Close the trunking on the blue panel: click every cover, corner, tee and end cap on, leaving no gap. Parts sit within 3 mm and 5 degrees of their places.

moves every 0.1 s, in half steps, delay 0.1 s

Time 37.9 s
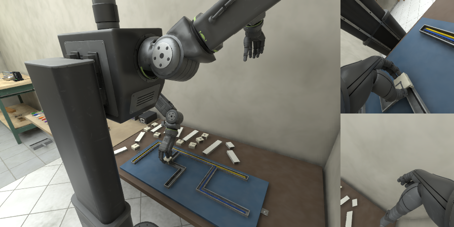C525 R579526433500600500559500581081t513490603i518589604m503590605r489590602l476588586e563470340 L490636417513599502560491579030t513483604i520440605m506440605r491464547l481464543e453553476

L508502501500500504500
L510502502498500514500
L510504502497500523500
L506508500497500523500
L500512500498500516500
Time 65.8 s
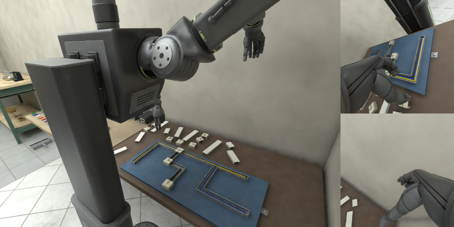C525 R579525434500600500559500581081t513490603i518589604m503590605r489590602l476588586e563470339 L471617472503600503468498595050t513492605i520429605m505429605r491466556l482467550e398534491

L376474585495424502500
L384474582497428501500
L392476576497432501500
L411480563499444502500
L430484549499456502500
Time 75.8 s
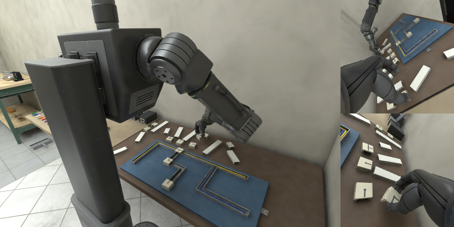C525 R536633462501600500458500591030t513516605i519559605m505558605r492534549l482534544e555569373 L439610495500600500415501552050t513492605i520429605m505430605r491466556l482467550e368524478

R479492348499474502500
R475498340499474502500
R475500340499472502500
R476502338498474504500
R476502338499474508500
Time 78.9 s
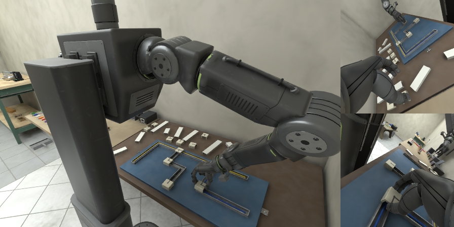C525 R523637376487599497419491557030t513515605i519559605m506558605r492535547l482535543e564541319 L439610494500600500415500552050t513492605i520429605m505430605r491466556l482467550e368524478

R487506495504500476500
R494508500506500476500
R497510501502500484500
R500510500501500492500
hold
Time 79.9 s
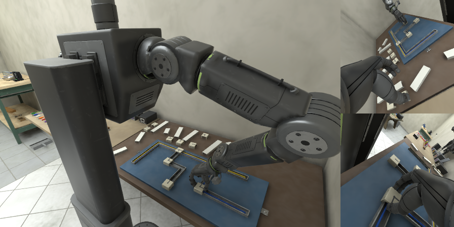C525 R523639376500600499418501557031t513515605i520559605m505558605r492535547l482535543e564541319 L439610494500600500415500552050t513492605i520429605m505430605r491466556l482467550e368524478

Rt500499500i499501500r500499500
R500498500t500499500i499502500m500502500
R500490500t500498500i500503500m500502500
R498470499t500495500i500506500m500507500r500500501l500499501
R502454494t500494500i501508500m500509500
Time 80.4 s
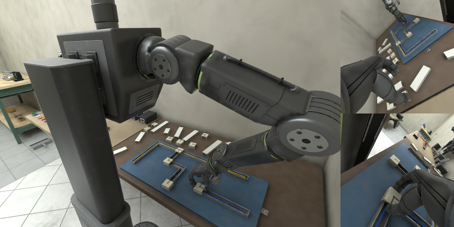C525 R523639376501600499418501557037t513512605i519562605m506561605r492535547l482535543e564541320 L439610494500600500415500552050t513492605i520429605m505430605r491466556l482467550e369524478

R524462480498500495500t500497500r500499505l500498504
R544484466494500489500r500499504
R541506469t500501500i500502500
R525520482r500500502l501500504
R508526492
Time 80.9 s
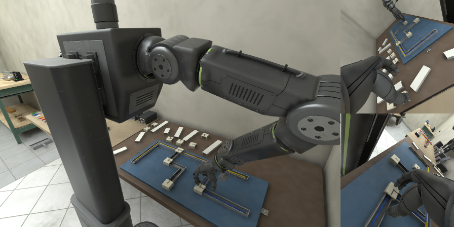C525 R529635372505600496418506557048t513509605i520569605m506570605r492534552l482533547e565533318 L439610494500600500415500552050t513492605i520429605m505430605r491466556l482467550e369524478

R501528498r500500502l500500502
R498526499l500500501
R501526498r500500502
R502526496
hold
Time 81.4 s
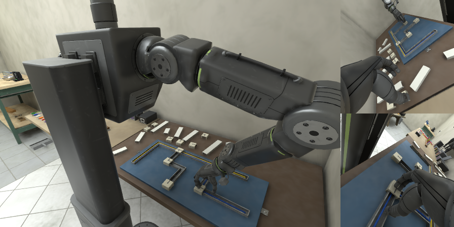C525 R528637372504600497418505557044t513509605i520566604m506566604r492534555l482533550e565536318 L438610494501600500415501552050t513492605i520429605m505430605r491466556l482467550e369524478

Ri500505502m500505502
R507522494i501507502m500507502
Ri501508502m500508502
R507518494t500499500i501510502m500510502
R507500494t500496500i501515501m499515502
R506480502498502495500i501517501m499516502
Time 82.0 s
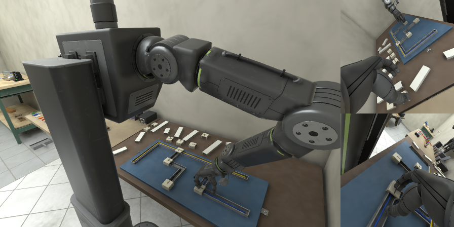C525 R528637372503600497418504557045t513509605i520565605m505567604r492534555l482533550e565536318 L438610494500600500415501552050t513492605i520429605m505430605r491466556l482467550e369524478

R502474542500522496500i501517500m500515501
R496474592502544496500i500504500m500506500
R493482631503564497500i499495500m501496499
R491490652504574500500i499492500m500492499
R492494659506578500500
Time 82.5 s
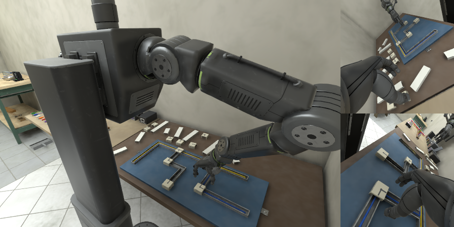C525 R529634384505600496431506572063t513505605i520580606m505581606r492534555l482533550e565539320 L439610494500600500415500552050t513492605i520429605m505430605r491466556l482467550e368524478

R493498662508580501500
R494498660506580500500
R492498659506580500500
R492498659504580500500
R490498658504578500500
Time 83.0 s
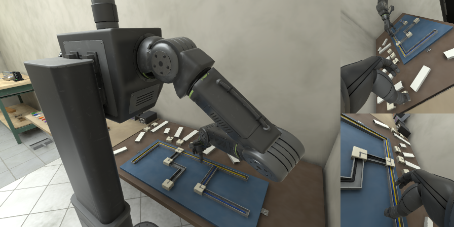C525 R527633418502600498480503598057t513505605i520574606m505575605r492534555l482533550e552566329 L439610494500600500415500552050t513492605i520429605m505430605r491466556l482467550e368524478

R491500652504576500500
R492506640504570502500
R492518607504558502500
R493530575502544501500
R495526539503526499500
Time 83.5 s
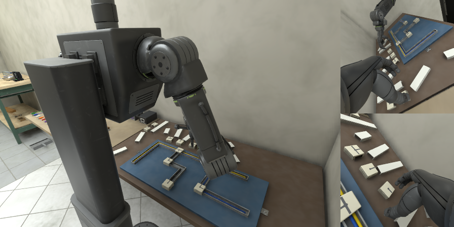C525 R525635451500600499536501593057t513505605i520574606m505575605r492534555l482533550e526588356 L438610495500600500415500552050t513492605i520429605m505430605r491466556l482467550e368524478

hold
hold
hold
R502502496500500500500
R501504498t500502500i500498500m500497500
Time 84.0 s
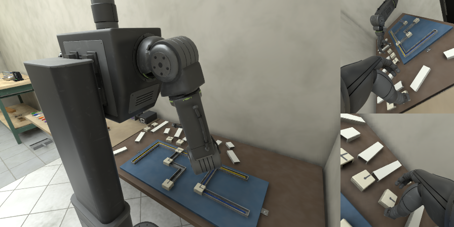C525 R524638455500600500544500590057t513505605i520574606m505575605r492534555l482533550e523589358 L439610494500600500415500552050t513492605i520429605m505430605r491466556l482467550e368524478

R503514497t500504500i500496500m500495500
R503524497500502500500i500496500
R504528495t500504500i500496500m500495500
R502524496t500504500i500496500m500495500
R501514498t500504500i500495500m500495500
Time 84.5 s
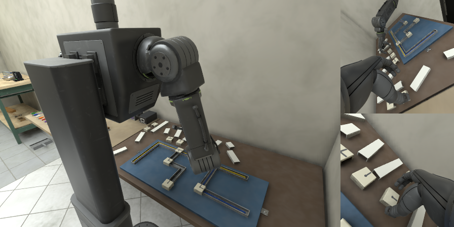C525 R525641455500600500545500590049t513508605i520570606m505570605r492534555l482533550e522589358 L439610494500600500415500552050t513492605i520429605m505430605r491466556l482467550e368524478

R499506497t500504500i500495500m501495500
Rt500504500i500495500m501495500
Rt500504500i500495500m500495500
Rt500504500i500495500m500495500
Rt500504500i500494500m500495500
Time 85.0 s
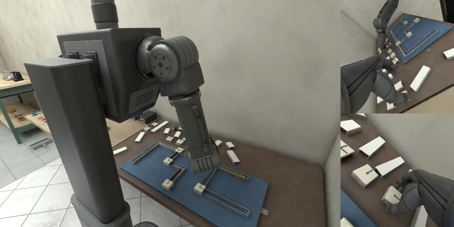C525 R525643454500600500545500589035t513514605i520562606m505562605r492534555l482533550e521589358 L439610494500600500415500552050t513492605i520429605m505430605r491466556l482467550e368524478

Rt500500499i500494500m500501500
Rt500505499i500498499m500498499
Rt501515497i500495498m500495498r499500498l500500498
R501498498t502524494i499492497m499490496
R501490498t502524494i499489497r500500497l501500498
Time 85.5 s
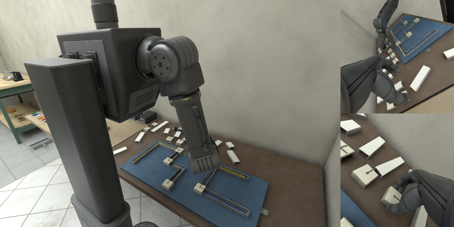C525 R525643454500600500545500589032t512515604i520560605m506560605r492534555l482533550e521589358 L439610494500600500415501552050t513492605i520429605m505430605r491466556l482467550e368524478

R501480498m499489496l501500498
R501466498m500489497r500500498
R502458494500496500500r500500498l500500498
R507452479500480500500r500500498l500500498
R512456460500460500500
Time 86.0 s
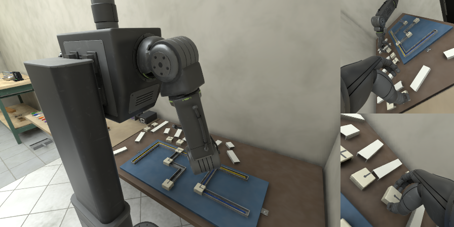C525 R525637454500600500544500590031t513516604i520560605m505560605r492534551l482533546e524588357 L439610495500600500415501552050t513492605i520429605m505430605r491466556l482467550e368524478

R520468430500440500500r500500498l500501498
R527482409499426502500
R533492395499418502500
R533496390499416502500r500501499l500501499
R535498391499414502500
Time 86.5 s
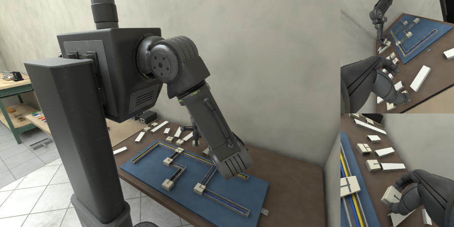C525 R530632439501600500498500600031t512516604i520560605m505560605r492533549l482534544e547575341 L439610494500600500415501552050t513492605i520429605m505430605r491466556l482467550e368524478

R535498391499416502500
R537500390499416502500
R538500388499418502500t503522494r499501499l500501499
R537500390499418502500
R535498391501416503500
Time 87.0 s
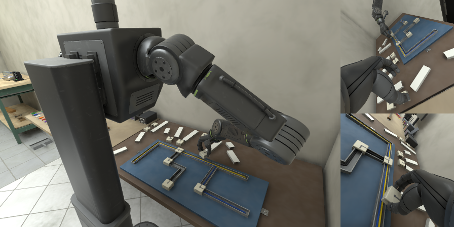C525 R536632418501600500445501584031t513516604i520560605m505560605r492535548l482535543e562557334 L439610494500600500415500552050t513492605i520429605m505430605r491466556l482467550e368524478

R535498391503416503500
R535498391504416502500
R535500391506416500500
R533500390506416500500
R533500390507414499500
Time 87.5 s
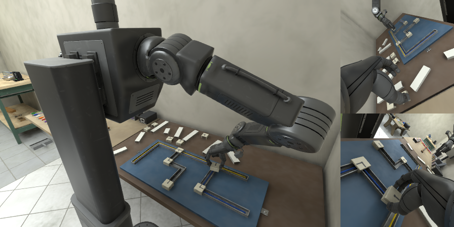C525 R544632395500600502407499537031t513516604i520560605m505560605r491535547l482536543e566546328 L439610494500600500415500552050t513492605i520429605m505430605r491466556l482467550e368524478

R533500390507416499500
R533500390508416497500
R533500390508416497500
R535500391507414494500
R535500391508416492500
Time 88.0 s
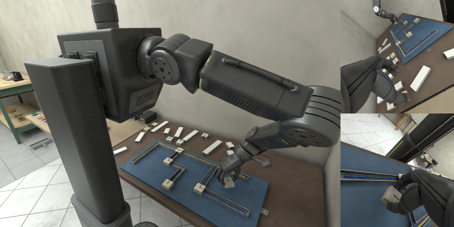C525 R551632373498600508403500477031t513516604i520560605m505560605r491535547l482536543e567539324 L439610494500600500415500552050t513492605i520429605m505430605r491466556l482467550e368524478

R533502395508420492500
R530504402508426492500
R522510420505438493500
R516514442505452493500
R509512467502470494500
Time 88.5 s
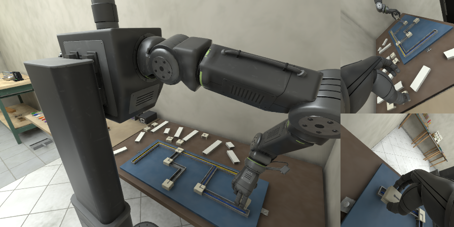C525 R558633351497599513433508426031t513516604i520560605m505560605r491535547l482536543e567531318 L439610494500600500415500552050t513492605i520429605m505430605r491466556l482467550e369524478

R504506484t501522494i498488497r500501499
hold
R499500497500500500500
hold
hold
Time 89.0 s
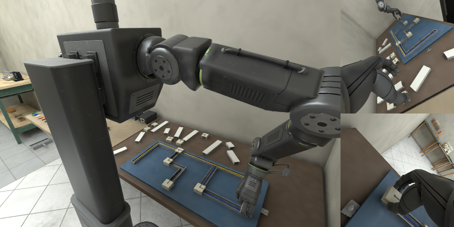C525 R559634348497599514441510420031t513516604i519560605m505560605r491536547l482536543e567530318 L439610494500600500415500552050t513492605i520429605m505430605r491466556l482467550e369524478

R496510500502498501500
R493518501502494501500
R493520501
R497514503
R498508506
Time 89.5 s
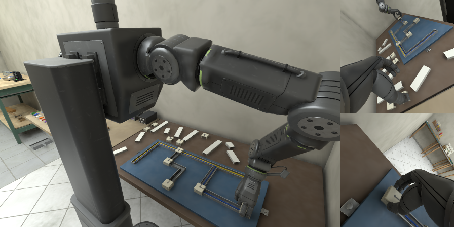C525 R558637348496599515443510419031t513516604i519560605m505560605r491536547l482536543e567532319 L439610494500600500415500552050t513492605i520429605m505430605r491466556l482467550e369524478

R498504510496500500500
R497502512486500498500
R497502512476500496500
R498504506477500497500
R499506502484500498500
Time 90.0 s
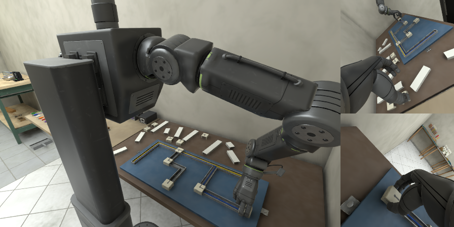C525 R558638350497600506443503418030t513517604i519560605m505560605r491536547l482536543e566537321 L439610494500600500415500552050t513492605i520429605m505430605r491466556l482467550e369524478

R498504499492500499500t500522494m500488495
hold
hold
hold
R498508499t501531489i499484496m499485494
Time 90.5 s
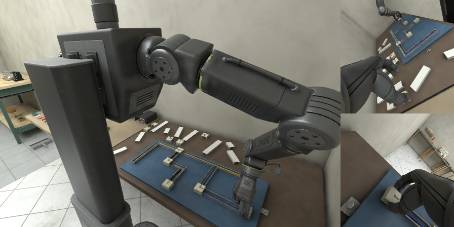C525 R558639350498600500443499418030t513516604i519560605m506559605r491536547l482536543e566540323 L439610494500600500415500552050t513492605i520429605m505430605r491466556l482467550e368524478

R498516499t502534488i499483495m498483493
R498522499t502535487i498481495m498482493
R498522499
R496522498
R497524501
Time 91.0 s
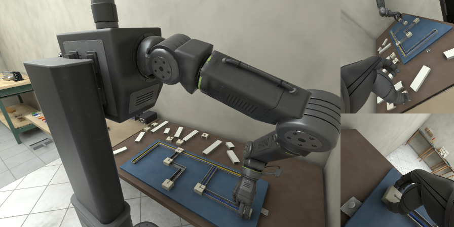C525 R558641350498600500443499418030t513516604i520559605m505559604r491536547l482536543e566542323 L438610494500600500415500552050t513492605i520429605m505430605r491466556l482467550e369524478

R497524501t504536486i498482494m500483494
hold
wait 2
R498516499t501519496i499491498m499491498
R498510499t499500500i500500501m500499500
R498506499t500499500i500501500m500501500
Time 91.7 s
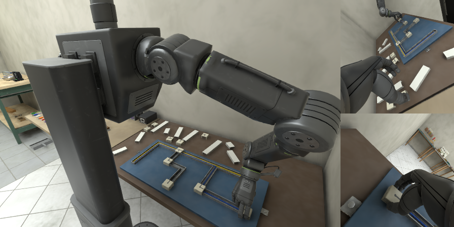C525 R558641350498600500443499418030t514516604i520559605m505559604r491536547l482536543e566542324 L438610494501600500415501552050t513492605i520429605m505430605r491466556l482467550e369524478

R497500501t500499500i500502500m500502500
R500492500t500499500i500502500m500502500
R498486499t500498500i500502500m500502500
R498468499t500493500i500509500m500509501r500499503l500499503
R496452505500504500500t499490500i500512500m500513501
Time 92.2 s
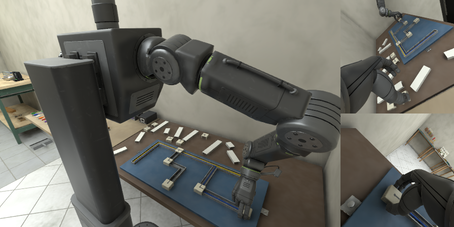C525 R558640350498600501443499418039t513512604i520564605m506563605r491536547l482535543e566541323 L439610494500600500415500552050t513492605i520429605m505430605r491466556l482467550e368524478

R480454533500524500500t499492500m500511501r500498506l500499503
R463470567498548499500r500499503l501498504
R446488599498568499500t500499500l500499503
R438496613499578502500r500500502e501538533
R434498618499582502500l500500501
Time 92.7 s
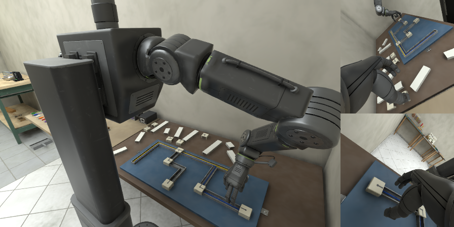C525 R551633362499600500423499437057t513504604i520574605m506574606r491534552l482533548e567540324 L439610494500600500415500552050t513492605i520429605m505430605r491466556l482467550e368524478

R433498619500582500500l501500501
R433500619500584500500r500500502
R433500619500584500500l500500501
R433500619500584500500l500500501
R435500620500582500500r500500501
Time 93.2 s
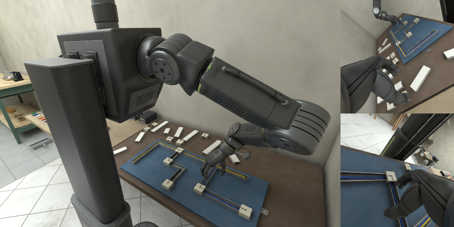C525 R537633387499600499400499492057t513504604i520574605m506574606r492534555l482533549e566549330 L439610494500600500415500552050t513492605i520429605m505430605r491466556l482467550e368524478

R435500620502582501500
R433500619502584501500
R433500619502584501500
R433500619503584499500
R433500619503582499500
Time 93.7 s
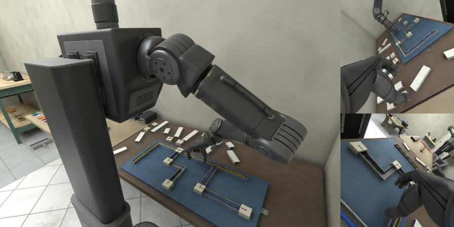C525 R522634415499600499417500555057t513504604i520574605m506574606r492534555l482533550e560562338 L439610494500600500415500552050t513492605i520429605m505430605r491466556l482467550e368524478

R432498621503582499500
R432498621503584499500
R432498621503584499500
R433498619503584499500
R435498620503584499500
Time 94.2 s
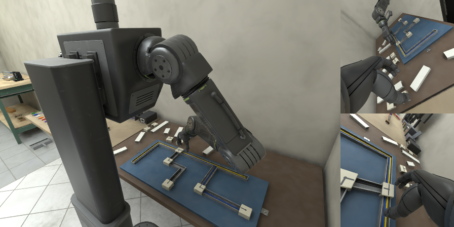C525 R509634438499600499457500590057t513504604i520574605m506574606r492534555l482533550e546577347 L439610494500600500415500552050t513492605i520429605m505430605r491466556l482467550e368524478

R436500618502584496500
R436500618502584496500
R438504613502580496500
R442508602501574498500e367504605
R453520576501562498500e413492589
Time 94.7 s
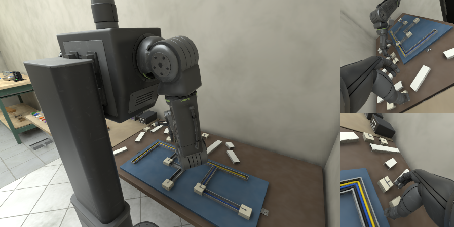C525 R496634464499600499516501599057t513504604i520574605m506574606r492534555l482533550e513590365 L438610495500600500415500552050t513492605i520429605m505430605r491466556l482467550e368524478

R468528552502548496500e453486571
R485524526502528496500
R494512510
hold
hold
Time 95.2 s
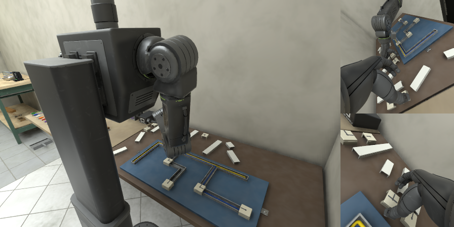C525 R490638473500600500542500591057t513504604i520574605m506574606r492534555l482533550e502588378 L439610495500600500415500552050t513492605i520429605m505430605r491466556l482467550e368524478

hold
R501510498t500503500i500497500m500497500e505500504
R502520496502502501500t500505500i500495500m500495500e511500505
R502524496t500505500e517498507
R502518496t500505500i500495500m500495500e516498509
Rt500505500i500495500m500495500
